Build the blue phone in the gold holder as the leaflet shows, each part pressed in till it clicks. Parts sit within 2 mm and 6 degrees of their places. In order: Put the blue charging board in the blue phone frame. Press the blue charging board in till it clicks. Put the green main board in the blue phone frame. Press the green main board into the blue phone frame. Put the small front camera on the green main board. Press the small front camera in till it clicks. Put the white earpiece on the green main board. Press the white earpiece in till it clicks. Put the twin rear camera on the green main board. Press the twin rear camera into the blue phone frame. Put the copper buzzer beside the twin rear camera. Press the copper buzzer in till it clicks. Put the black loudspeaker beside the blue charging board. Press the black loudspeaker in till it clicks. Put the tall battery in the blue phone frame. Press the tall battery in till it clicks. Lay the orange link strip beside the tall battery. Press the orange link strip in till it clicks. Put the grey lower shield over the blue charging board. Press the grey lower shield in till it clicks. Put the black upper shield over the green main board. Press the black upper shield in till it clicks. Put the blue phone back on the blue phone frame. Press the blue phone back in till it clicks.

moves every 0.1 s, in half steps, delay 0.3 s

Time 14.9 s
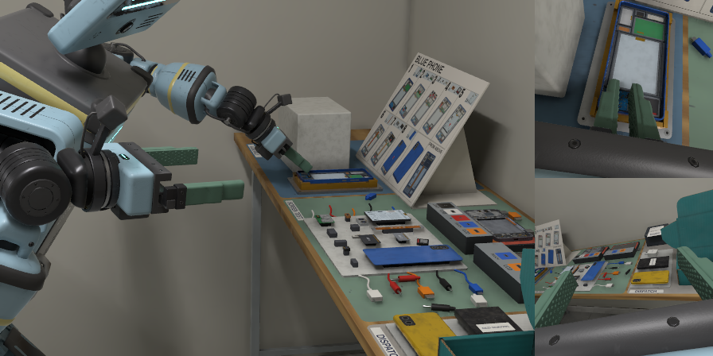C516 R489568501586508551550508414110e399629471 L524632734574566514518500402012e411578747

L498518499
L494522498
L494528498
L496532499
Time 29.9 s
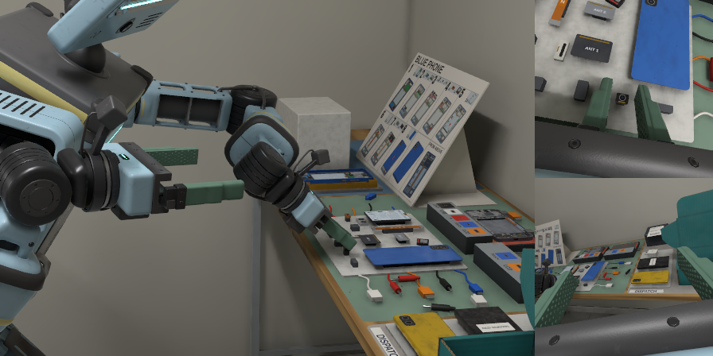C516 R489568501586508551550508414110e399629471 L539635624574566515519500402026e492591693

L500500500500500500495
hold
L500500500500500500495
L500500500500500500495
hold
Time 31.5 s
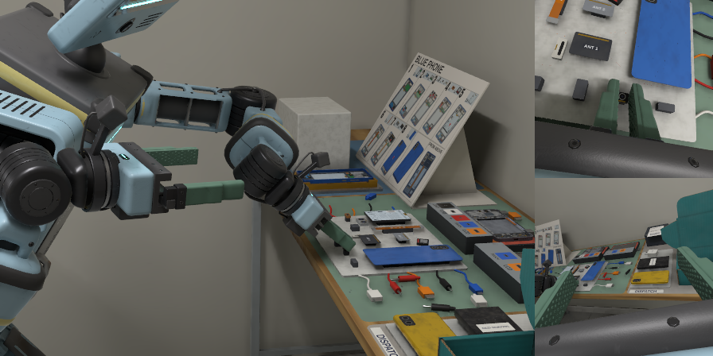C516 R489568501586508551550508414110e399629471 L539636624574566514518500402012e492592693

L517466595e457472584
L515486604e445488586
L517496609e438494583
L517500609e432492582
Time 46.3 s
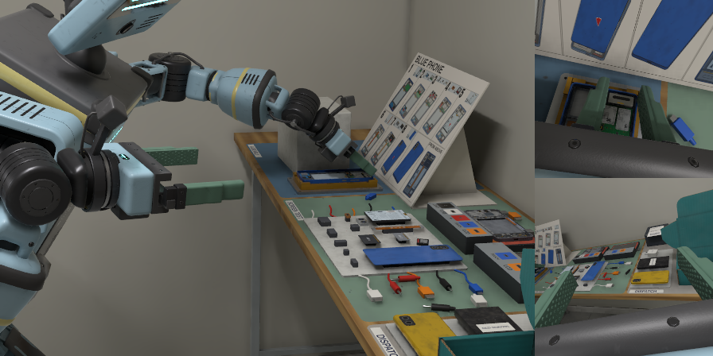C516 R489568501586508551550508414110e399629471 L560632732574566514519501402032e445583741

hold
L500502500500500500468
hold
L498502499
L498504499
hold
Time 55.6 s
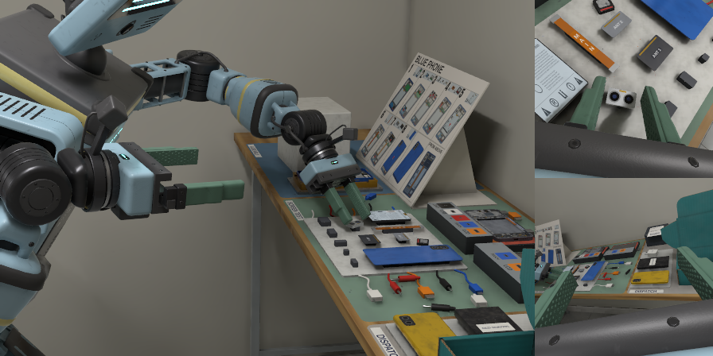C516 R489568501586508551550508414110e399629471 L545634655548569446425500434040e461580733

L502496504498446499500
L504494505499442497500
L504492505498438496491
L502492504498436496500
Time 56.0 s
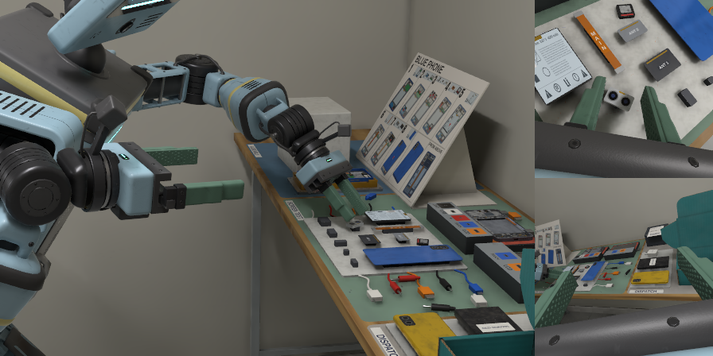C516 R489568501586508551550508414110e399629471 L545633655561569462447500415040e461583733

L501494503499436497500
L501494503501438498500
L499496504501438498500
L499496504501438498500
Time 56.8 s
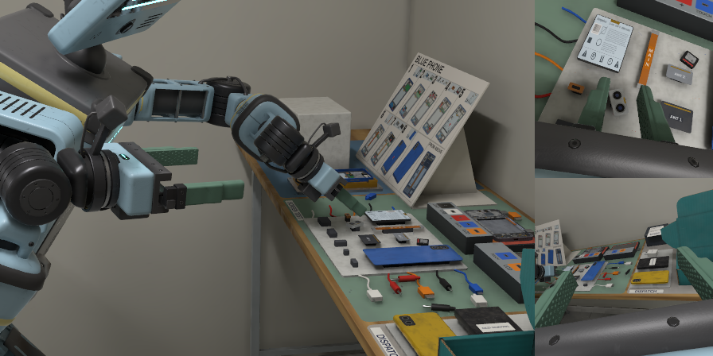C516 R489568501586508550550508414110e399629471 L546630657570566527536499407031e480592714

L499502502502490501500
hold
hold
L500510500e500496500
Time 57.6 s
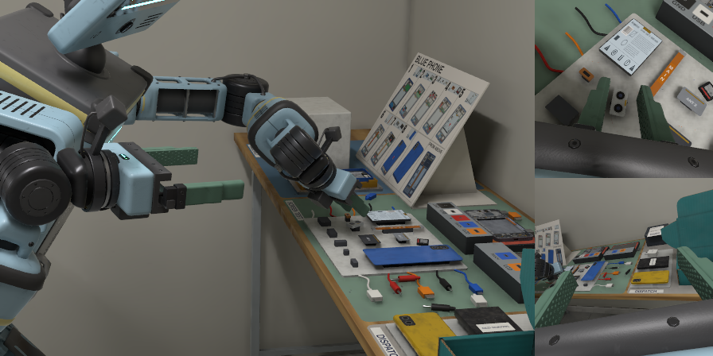C516 R489568501586507551550508414110e399629471 L545631658557565550566500425031e488587703

L500510500e502492497
Le502492497
hold
hold
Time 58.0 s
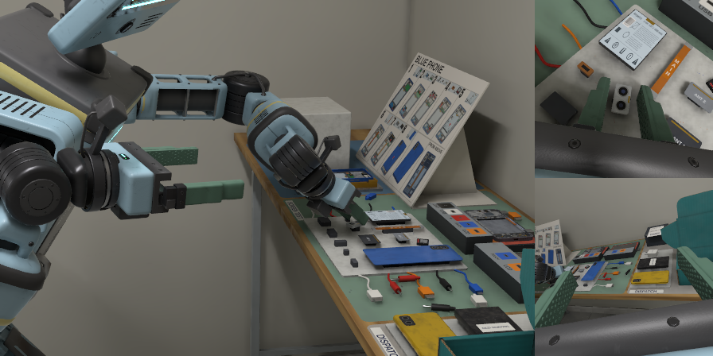C516 R489568501586508551550508414110e399629471 L545635658558565549565500424031e489585702

L498502499499500502495
hold
L500500500500500500495
hold
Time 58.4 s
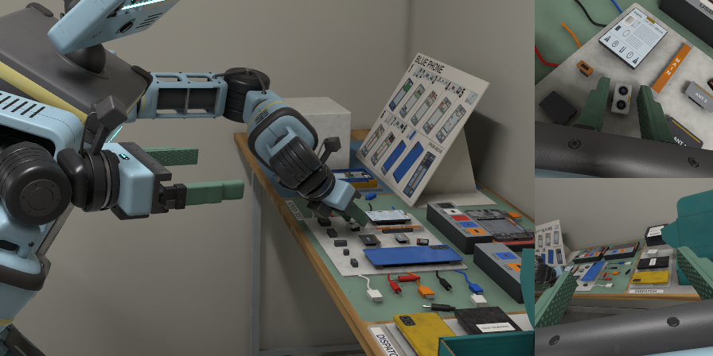C516 R489568501586508551550508414110e399629471 L545636658558565549565500424031e489584702

L500500500500500500495
hold
L500500500500500500495
hold
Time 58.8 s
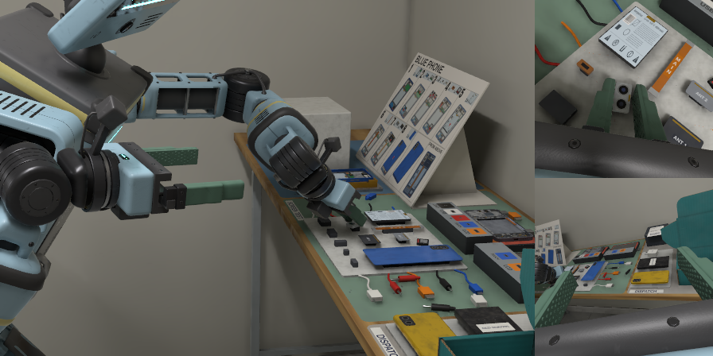C516 R489568501586508551550508414110e399629471 L545636658558566549565500424021e489584702

L500500500500500500495
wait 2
L501474503e499468504
L501450510e496450509
L503440535500504500500e479454536
L506446567500510500500e457464565
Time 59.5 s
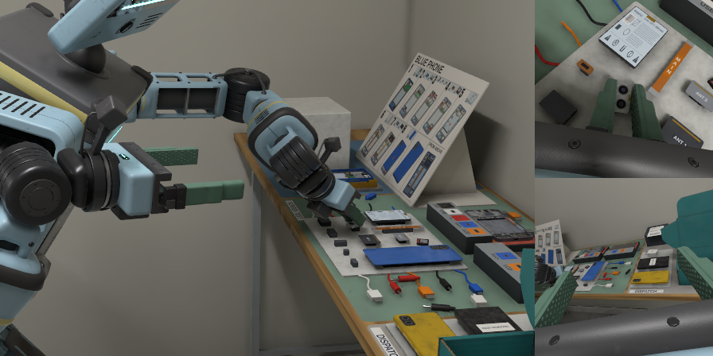C516 R489568501586508551550508414110e399629471 L545635658557566549565500424017e489584702

L509464588500514500500
L510482598500518500500
L509496602500520500500
L508500604500520500500
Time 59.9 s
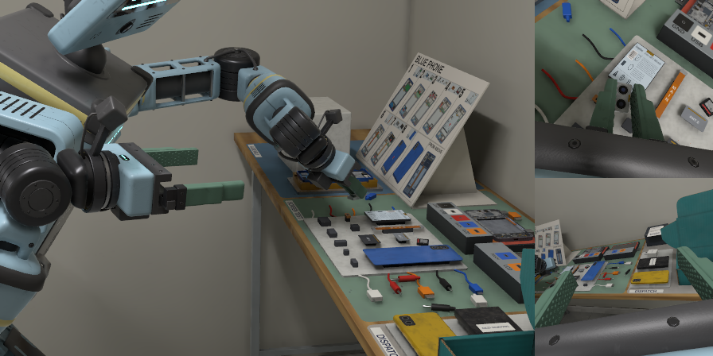C516 R489568501586507551550508414110e399629471 L546623668560565546561500421017e484575710

L509500602500522500500
L510498600500522500500
L510500600500522500500
L508500604500522500500
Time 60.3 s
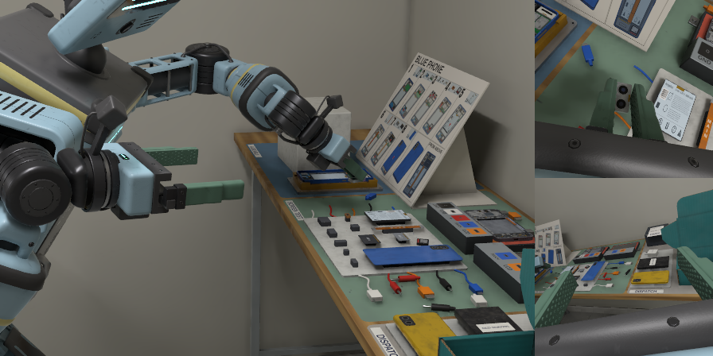C516 R489568501586507551550508414110e399629471 L549622690566566536548500412017e467575728

L508500604500522500500
L509500602501520498500
L510502600501518498500
L509506599500516500500
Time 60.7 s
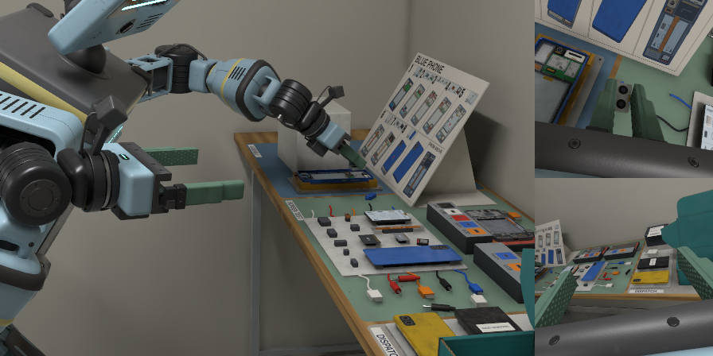C516 R489568501586507551550508414110e399629471 L551622713571566525533500406017e449578739

L508518589500510500500e481500507
L506530574500506500500e496498502
L505536544
L501536517
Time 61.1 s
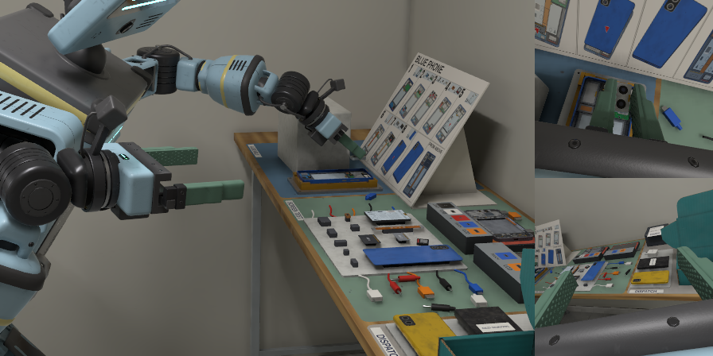C516 R489568501586507551550508414110e399629471 L554623735574566515520500402017e439579743

L499524504
hold
L500504500
hold
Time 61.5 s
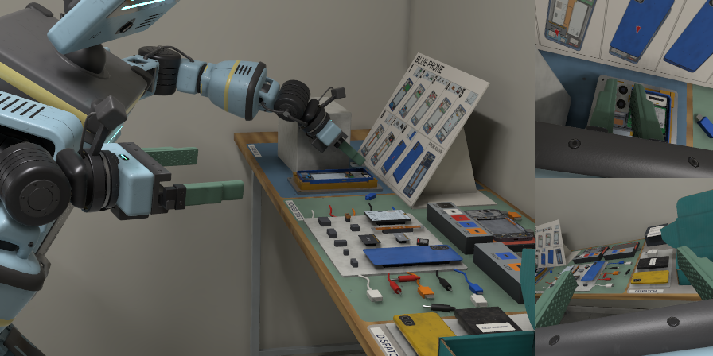C516 R489568501586507551550508414110e399629471 L555630743573566515520501402017e439579743

hold
L498508499498504496500
L498512499
L500512500497504498500
L499510502
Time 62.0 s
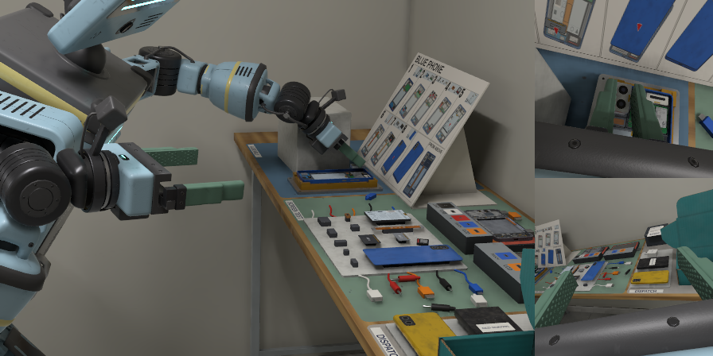C516 R489568501586508551550508414110e399629471 L555631743574566515519501402017e439580743

L499510502
L499508502497504498510
L499506502497504498506
hold
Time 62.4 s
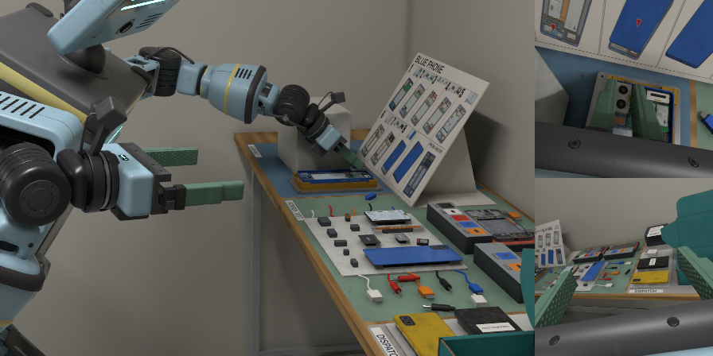C516 R489568501586507551550508414110e399629471 L555632742574566515519501402017e439580743

hold
hold
L499502502
L501498503497502501500
L501490503495500516500
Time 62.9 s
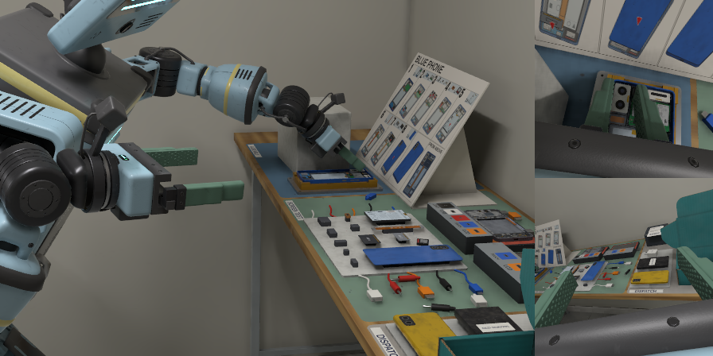C516 R489568501586507551550508414110e399629471 L555633742574566514518501402023e439580743

L502482501491500528500
L501484498493502522500
L501492498
hold
hold
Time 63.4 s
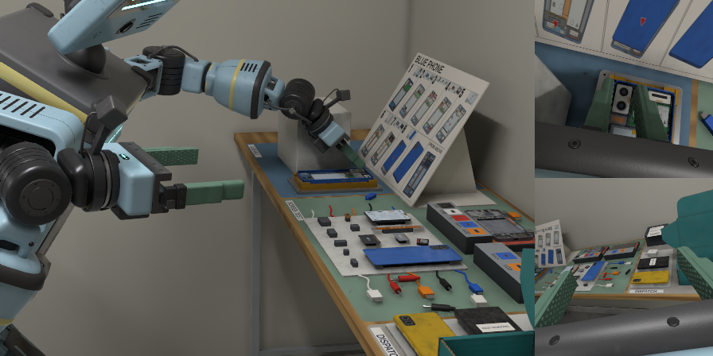C516 R489568501586508551550508414110e399629471 L555631743566574514521500402023e442579742

L501500496499502502477
L502502494
L502504494
L502506494502502501500
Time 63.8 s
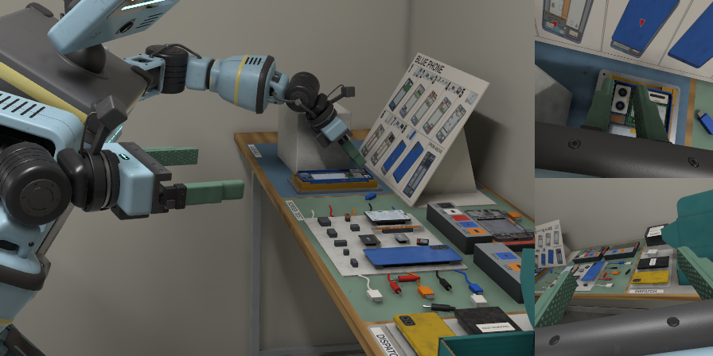C516 R489568501586508551550508414110e399629471 L555630743564576513520500402023e443578742

L501512496
L499518497
L500518500
L499514502
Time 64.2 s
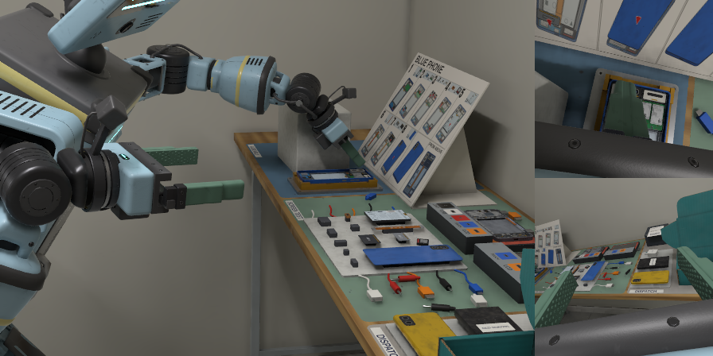C516 R489568501586508551550508414110e399629471 L555631742563577512519500402000e444578742

L499518502
L498522503
L498526503
L498530503
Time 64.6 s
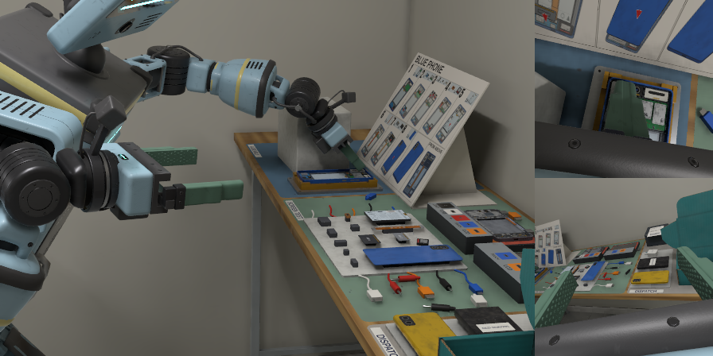C516 R489568501586507551550508414110e399629471 L555633741564576512519500402000e444579741

hold
hold
hold
L498514503
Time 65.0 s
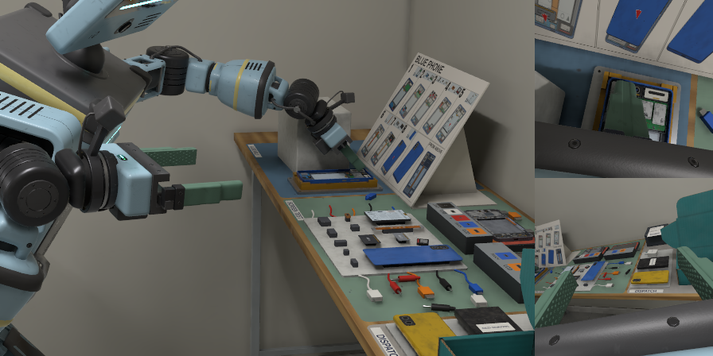C516 R489568501586507551550508414110e399629471 L555633741565575512519500402000e444579742

L499500502
L500492500
L501480498
L499460487
L495450471
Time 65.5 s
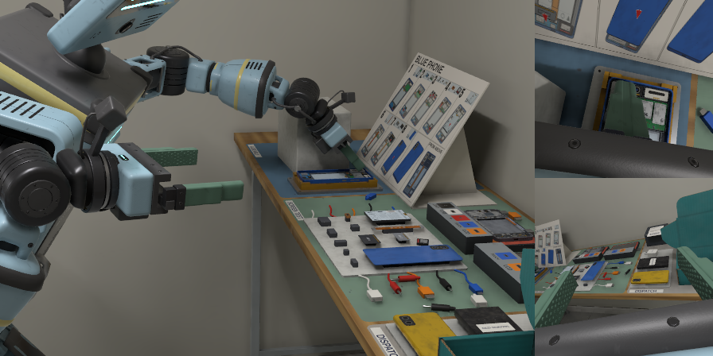C516 R489568501586508551550508414110e399629471 L555633741564576512519500402000e444579742

L489458440498500503500e502484501
L486476412497500508530e513482499
L487488396499500509500
L485498392498500511500
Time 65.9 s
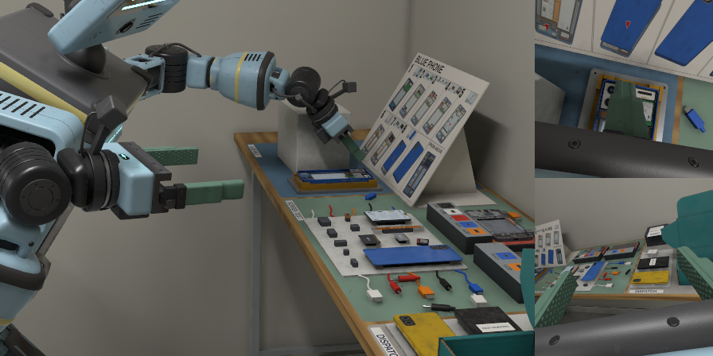C516 R489568501586508551550508414110e399629471 L555626738563577512519500402000e443578742

L484500394498500511500
L486502395498500511500
L486502395497500512500e548484474
L484504394497500512500e551480469
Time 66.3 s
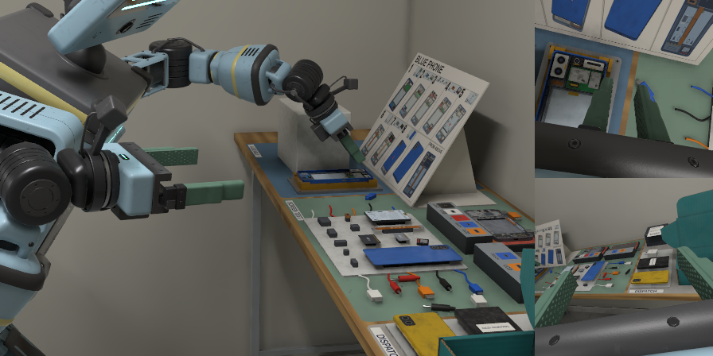C516 R489568501586508551550508414110e399629471 L551622717558581511519500402030e447575740

L484504394498500511500e553482468
L485506396498500511500e556490463
L486516405e550492464
L488532420498500503500
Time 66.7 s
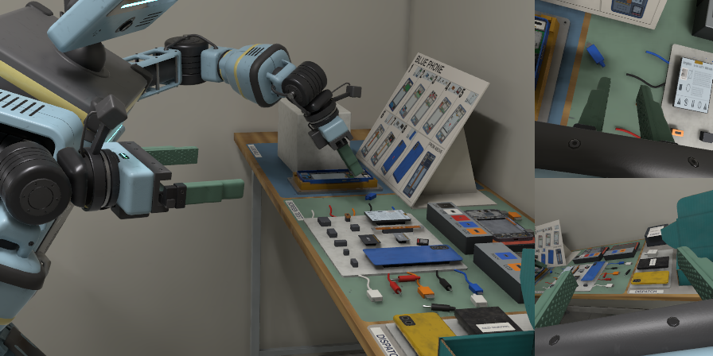C516 R489568501586508551550508414110e399628471 L547623693551585510519500402030e458572735

L493538452
L498538482499500502500
L498524496
L500508500
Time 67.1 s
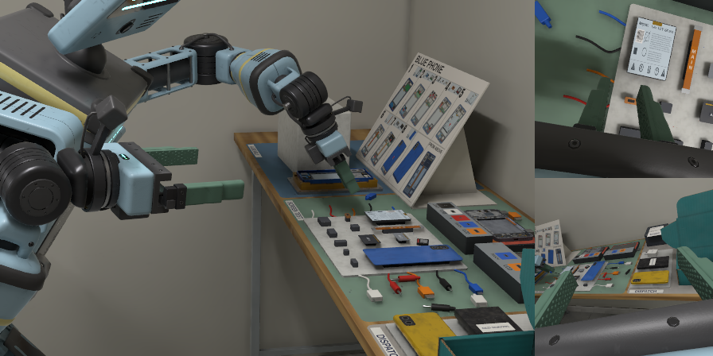C516 R489568501586508551550508414110e399628471 L544626673547588509519500402030e468570727

hold
hold
L500508500500494500500
L500516500502488501500
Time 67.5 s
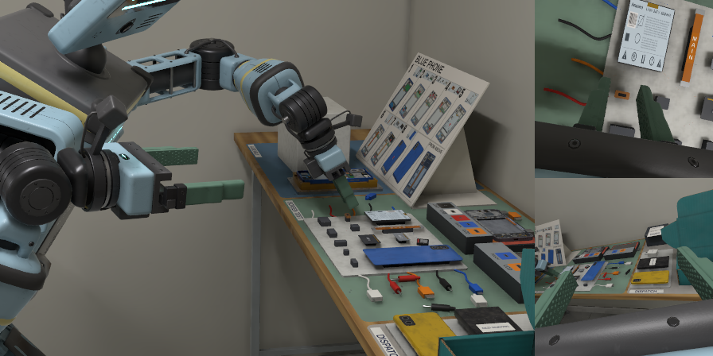C516 R489568501586508551550508414110e399629471 L543632670546588509519500402030e470572726

L501520498502488501500
L501518498502490501500
L500514500
L500508500
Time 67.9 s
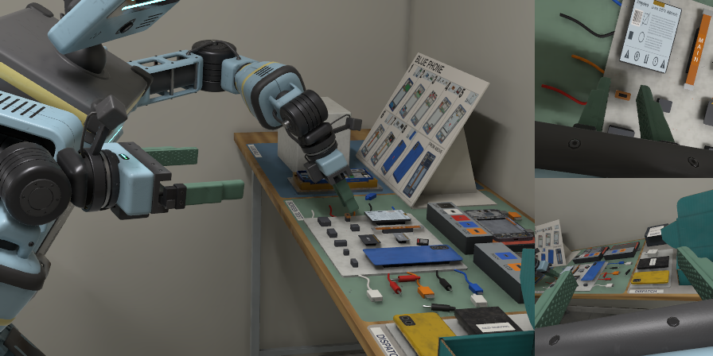C516 R489568501586508551550508414110e399629471 L543634670545588512525500403030e471573725

L500504500
hold
hold
L500500500500500500495
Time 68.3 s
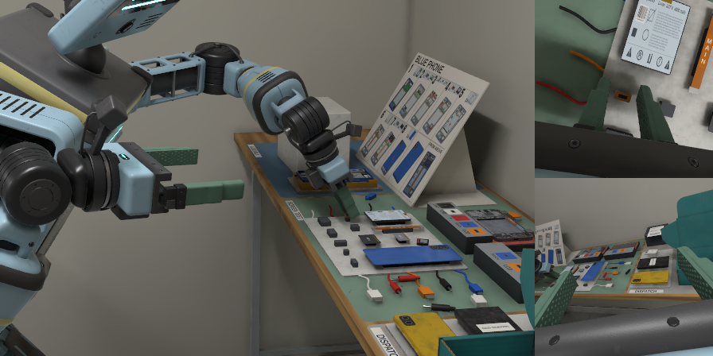C516 R489568501586508551550508414110e399629471 L543637670544589514528501404030e473574723

hold
L500500500500500500495
hold
L500500500500500500495
hold
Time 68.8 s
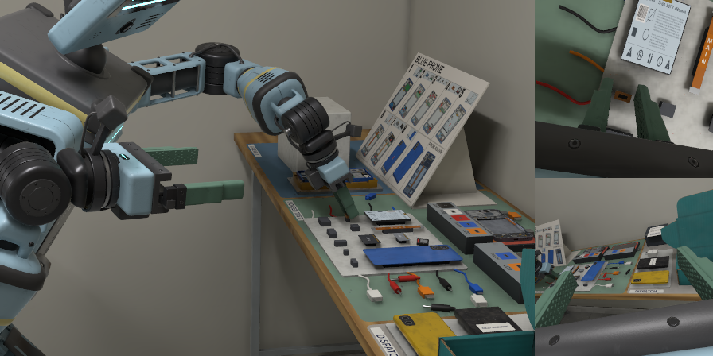C516 R489568501586508551550508414110e399629471 L543637670544589514528501404025e473574723

L500500500500500500495
hold
L500500500500500500495
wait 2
L502476501
L502450508
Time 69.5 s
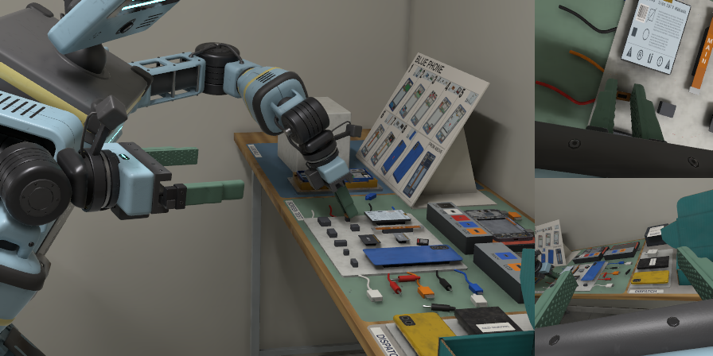C516 R489568501586508551550508414110e399629471 L543637670544589514528501404016e473574723

Re500500500 L501440532e475474520
L503444562500502500500e461478530
L505462583500504500500e451494537
L507484595500504500500e449506538
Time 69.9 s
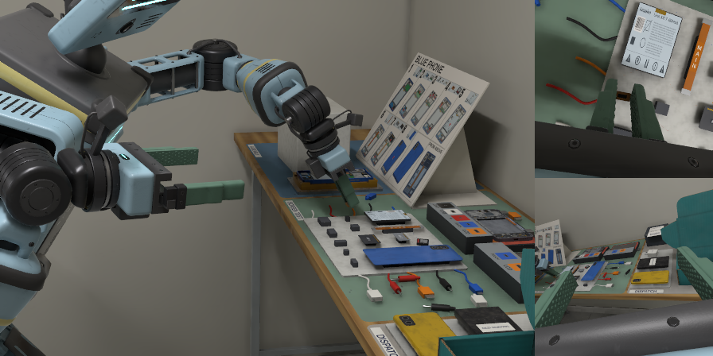C516 R489568501586508551550508414110e399629471 L544630672544589514528501404016e472572724

L506494600500504500500e448508535
L506496600498504499500e451506530
L506500600500504500500
L506502600500504500500
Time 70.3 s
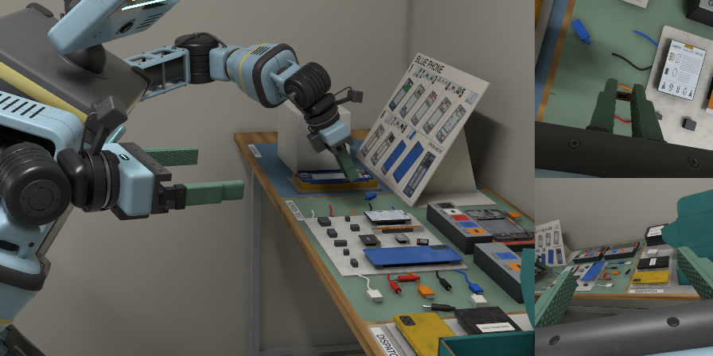C516 R489568501586508551550508414110e399629471 L545623691545588513525501403016e462570732

L506502600500504500500
L506500600500504500500
L506502600501504498500
L507508595
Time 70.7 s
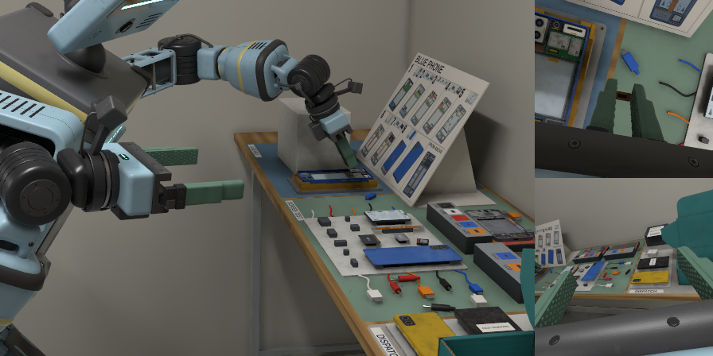C516 R489568501586508551550508414110e399629471 L547623712545589510522500402016e452572738

L506520585500502500500
L504530570
L503536543
L502534516
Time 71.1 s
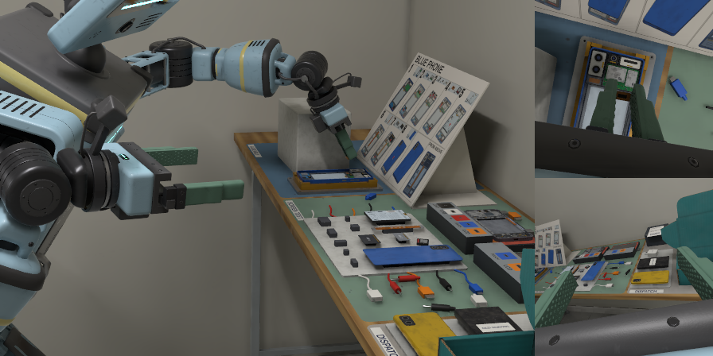C516 R489568501586508551550508414110e399629471 L548624734546588509520500402016e447575740

L500522500
L499508502
hold
hold
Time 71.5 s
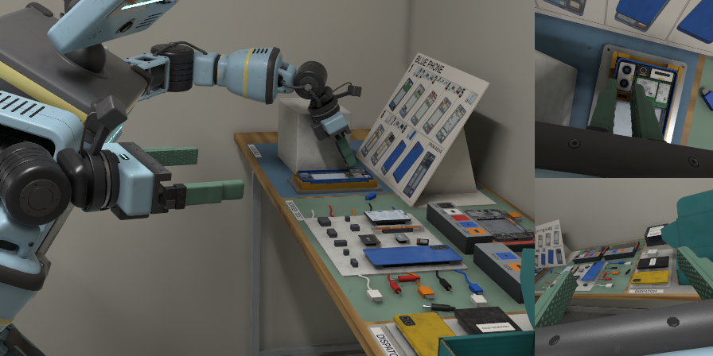C516 R489568501586508551550508414110e399629471 L549631742545589509519500402016e447577740

L498504499
L499506497500502500500
L498508499
L499506497
L500504500
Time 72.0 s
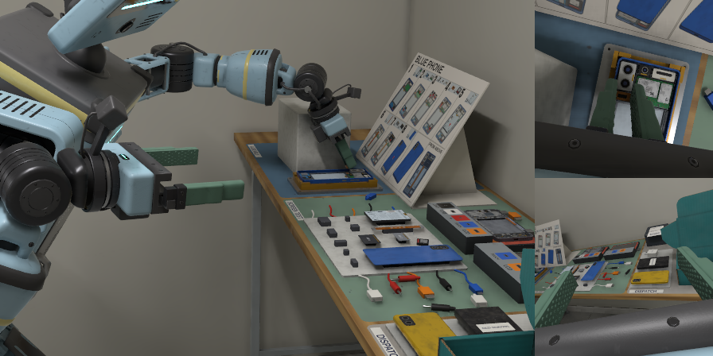C516 R489568501586508551550508414110e399629471 L549632742546589509519500402016e447577740

L500502500498500499510e499492502
L500500500499500497506
hold
L500500500500500500500
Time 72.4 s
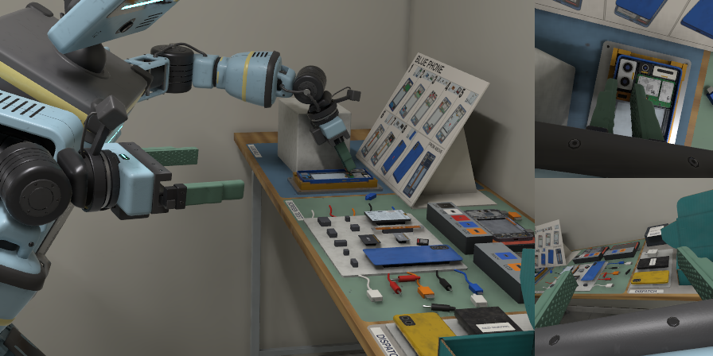C516 R489568501586508551550508414110e399629471 L549633741546589509519501402016e447578740

hold
L500496500
L500494500
L500494500
L500494500
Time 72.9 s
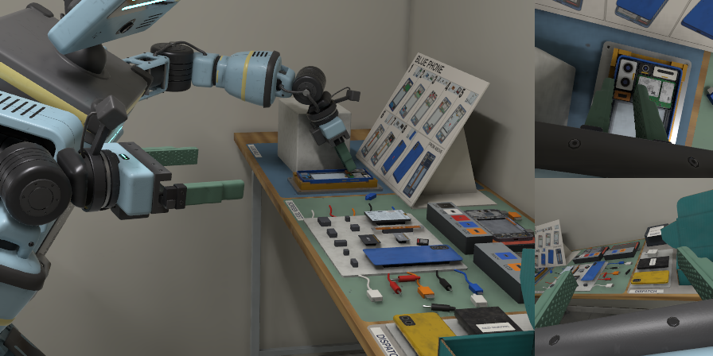C516 R489568501586508551550508414110e399629471 L549633741546588509519500402022e447577740

hold
hold
hold
L501502498500502500478
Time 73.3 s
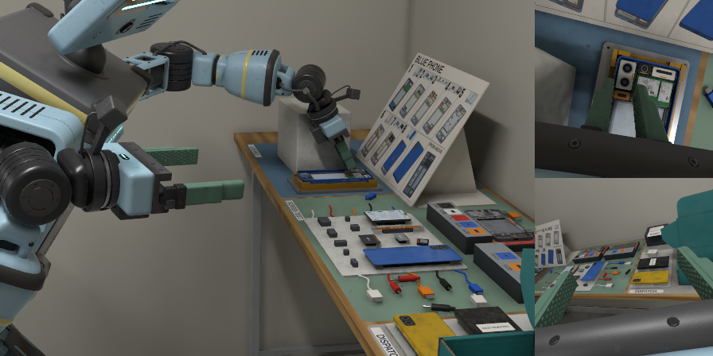C516 R489568501586508551550508414110e399629471 L549632741546588509519500402022e447577740

L502504497
L502504497
L502504497
L501508498
L500512500
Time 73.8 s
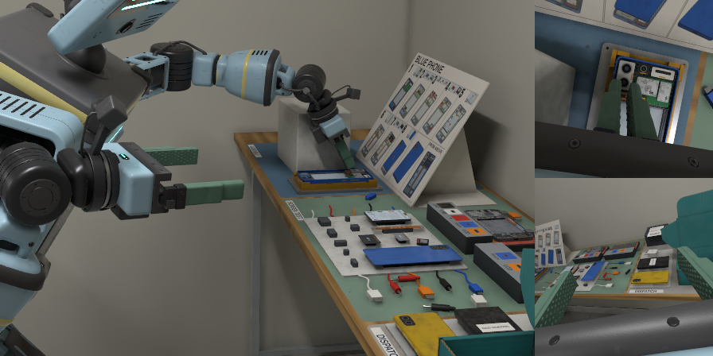C516 R489568501586508551550508414110e399629471 L549632741546588509518500402001e447577740

L499514502
L499514502
L498520503
L498524503
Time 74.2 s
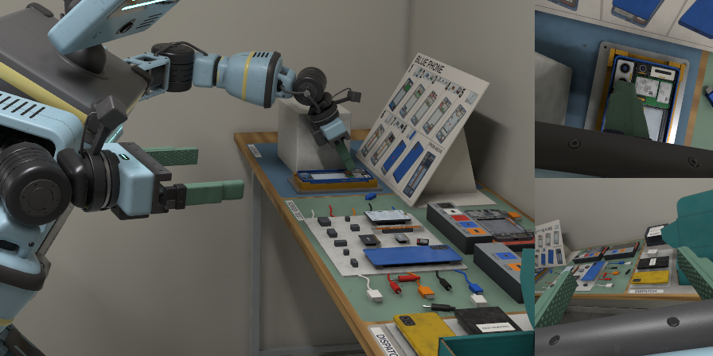C516 R489568501586508551550508414110e399629471 L549634741546588509518500402000e447577740

L498528503
L497530505
L497532505
hold
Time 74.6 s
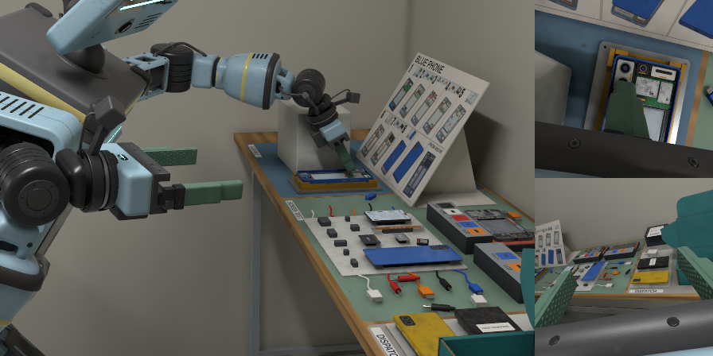C516 R489568501586507551550508414110e399629471 L549634741548587509518500402000e447577740

hold
L499516502
L500500500
L500490500
L501480498
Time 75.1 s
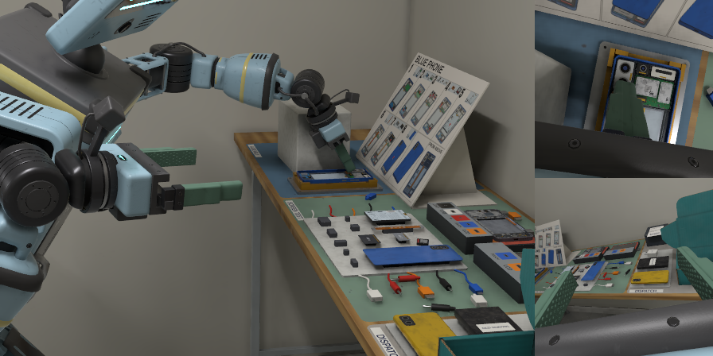C516 R489568501586507551550508414110e399629471 L549634741548587509518500402000e447578741

L503462488
L508448474
L517454444499502497500
L525472416502506494538
